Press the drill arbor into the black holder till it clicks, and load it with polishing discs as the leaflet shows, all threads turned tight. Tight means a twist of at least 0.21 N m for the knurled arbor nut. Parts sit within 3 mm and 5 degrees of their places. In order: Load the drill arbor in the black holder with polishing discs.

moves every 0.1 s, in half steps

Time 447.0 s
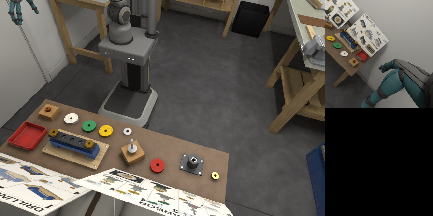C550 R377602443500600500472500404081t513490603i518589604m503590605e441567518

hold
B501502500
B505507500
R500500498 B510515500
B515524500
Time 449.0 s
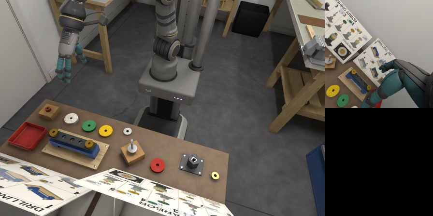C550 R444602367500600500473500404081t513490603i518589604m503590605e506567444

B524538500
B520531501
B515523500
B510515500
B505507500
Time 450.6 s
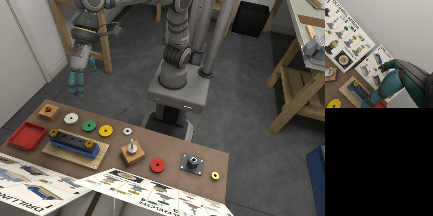C550 R454602355500600500473500404081t513490603i520589604m505590605e518567431

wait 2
R507510495500498500500t500501500i500496501m500498500
R517522492500494500500t500507501i500490501m500493500
R534544484500488500500t500512501i500486501m500488500
R547562475500482500500t500515501i500488500m500488500
R562578469500478500500t500512500i500490500m500488500
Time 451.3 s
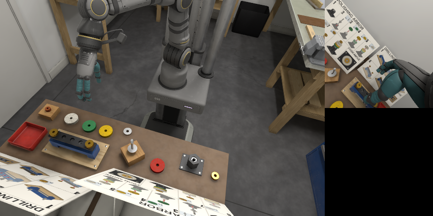C550 R459608353500600500478500402063t513501605i520575606m505578605e519567432

R571590466500476500500t500504500i500496500m500494500
R575594465500474500500t500505500i500497500m500495500
R575596465500474500500t500505500m500499500
R573596464500474500500t501517498i500493499m500493499
R573598466500474498500t500501500i501500500m500499500
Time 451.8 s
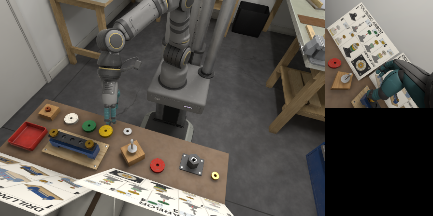C550 R474627346500600500496500400043t513513604i520568605m505570605e521567432

R568594468500476498500i500501500m500499500
R560588473500480498500
R543568479500486500500
R525548489500490500500
R513528493
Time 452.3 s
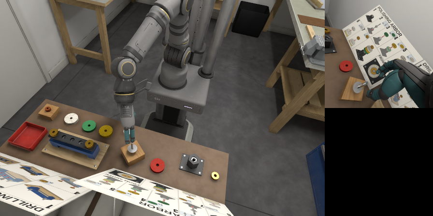C550 R485644341500600500510500400046t513510605i520569605m505569605e519568427

R506516497
hold
hold
hold
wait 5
R498516500
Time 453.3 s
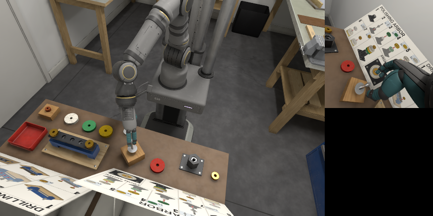C550 R486646340500600500511500401046t513510605i520569605m505569605e519568426

R498534498
R498560498
R498578500
R498590500
R500592500
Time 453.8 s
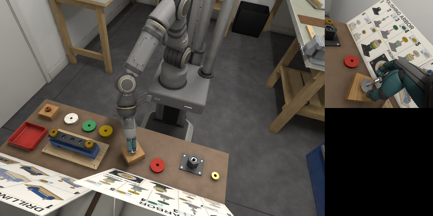C550 R486660340500600500511500401046t513510605i520569605m505569605e516570421

R500580500
R500562500
R500536502
hold
R498504500
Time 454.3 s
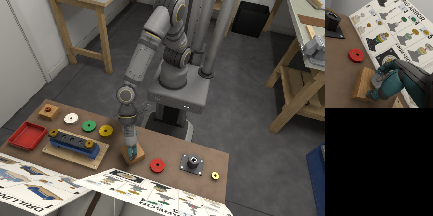C550 R486670340500600500511500401046t513510605i520569605m505569605e512572416

Rt500503500i500497500m500497500
Rt500505500i500495500m500495500
Rm500495500
Rt500505500i500495500m500495500
Rt500504500i500495500m500495500
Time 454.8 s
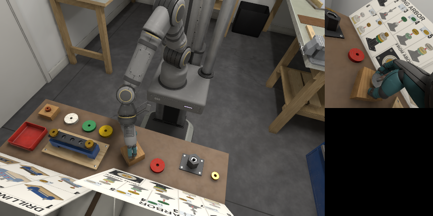C550 R486670340500600500511500401034t513516605i520562605m505563605e511572416

Rt500504500i500495500m500495500
Rt500504500i500495500m500495500
Rt500505500i500495500m500495500
Rt500505500i501500500m500495500
Rt500500499i500501500m500495500
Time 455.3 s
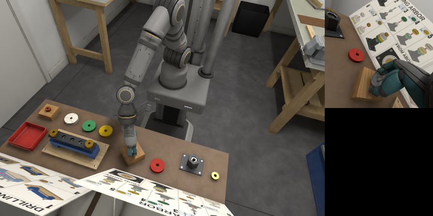C550 R486670340500600500511500401025t513520605i520559606m505556606e511572416

Rt500503499i500497499m500499499
Rt500507499i499493499m500499499
Rt500510498i499494499m500498499
Ri499496499
Ri500496499m500497499
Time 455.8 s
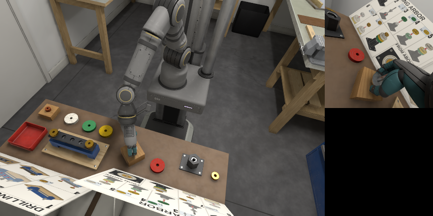C550 R486670340500600500511500401021t512522604i520557605m505555605e511572416

R500498500t501508499i500495499
hold
Rm500497499
Rt502508498
R500490500t502509498m500496499
R500476500i499495499
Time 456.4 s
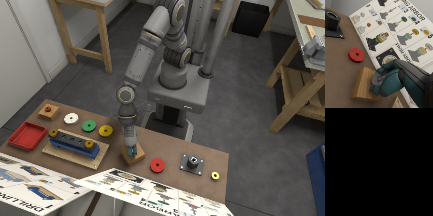C550 R486670340500600500511500401021t513522604i521556605m505555605e511572416

R500458500
R498444500
R504444497500498500500t501510498i499494499
R513456493t501510497m500496498
R538470484500492500500
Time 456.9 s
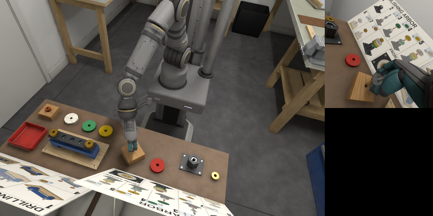C550 R487661340500600500512500401020t513523604i520556605m505554605e515570420

R565480476500488500500
R595484467500482500500
R615486467500478500500
R626488471500476500500
R632488476500476498500
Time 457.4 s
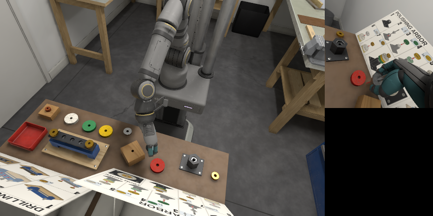C550 R505657334500600500524500403019t513523604i520556605m505554605e520569421

R635488482500476498500
R634488490500476498500
R633492498500476500500
R627496503500478500500
R606502505500482500500
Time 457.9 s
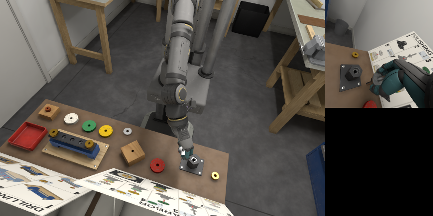C550 R533656332500600500540500408019t513523604i520556605m505554605e525568422

R578506505500486498500
R546510505
R524508503
R510504501500498500500
hold
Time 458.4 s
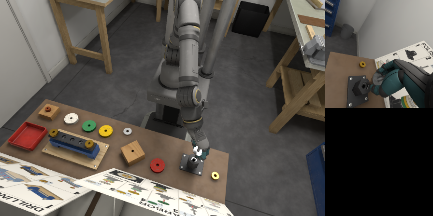C550 R545657333500600500545500411019t513523604i520556605m505554605e526569421

hold
hold
R496508502
R494518501
R496528502
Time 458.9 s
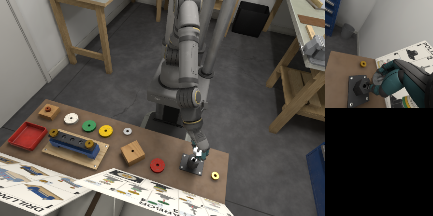C550 R544659333500600500546500411019t513523604i520556605m505554605e526569420

R496530500
R500532500
R500534500
R502534500
R502530502t500507499i499496499m500497499
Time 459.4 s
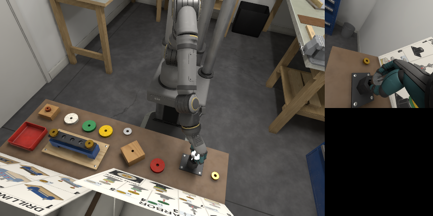C550 R544666333500600500546500411019t513523604i520556605m505554604e525570416

R500520502t500502500i500499500m500499500
Rt500499500i500501500m500501500
Ri500502500m500501500
Rt501499500i500502500m500502500
R500498500t501498500i500502500m500502500
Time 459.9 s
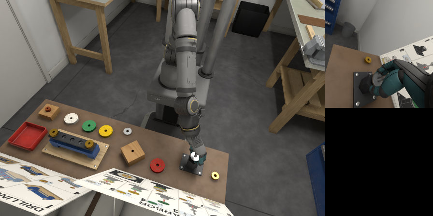C550 R545668333500600500546501411024t513521604i520558606m505556605e524571415

Rt501494500i500506500m500507500
Rt500491500i500508500m500510500
Rt500493500i500506500m500510500
Rt500497500
Rm500501500
hold
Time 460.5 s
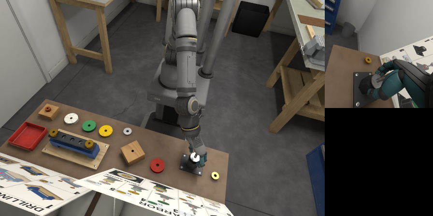C550 R545668333500600500546500411041t513513604i520566606m505567605e524571415

R498498500m500498500
R498486500
R498474500t500503500i500496499m500498500
R498468502t500505500i500495499m500495500
R500470502i500496500
R500480502t500501500i500500501m500499500
